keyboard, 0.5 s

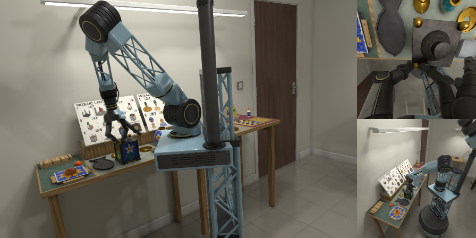R -368 347 1288, 7 100 5, 82 -8 56, 12, tips 0 -20 176, 30 117 163, 0 16 178, -30 115 165. Base. Camera 502, -2 20 98, 100 9 0

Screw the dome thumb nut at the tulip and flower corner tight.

> d1 s2 e55 j1 x12 index 0 -7 4 ring 0 -2 2
